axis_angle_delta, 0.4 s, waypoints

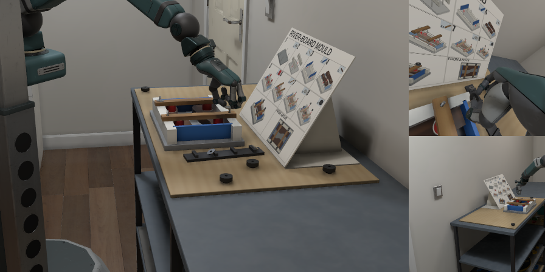R 46 -751 974, 10 -6 -99, -18 -98 4, 7, tips 18 30 107, 18 61 109, 6 45 64. Base. Camera -1198 -1437 1405, 80 49 -34, 52 -85 2

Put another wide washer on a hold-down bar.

position: 11.9 8.8 0.4; rotation: 0.03 -0.01 1.00 10.2; gripper: 0.0; thumb: 0.0 0.2 -0.2; index: 0.1 -0.5 -0.3; middle: 0.0 0.0 0.0
base: 0.0 0.0 0.0
